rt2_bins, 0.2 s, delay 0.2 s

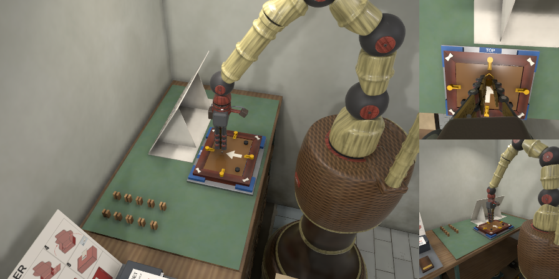R 489 -110 95, 1 0 -100, -25 -97 -1, 16. Base. Camera 576 845 1035, -3 -72 -69, -100 7 -3

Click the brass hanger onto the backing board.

0 127 129 124 128 128 128 254 128 128 128
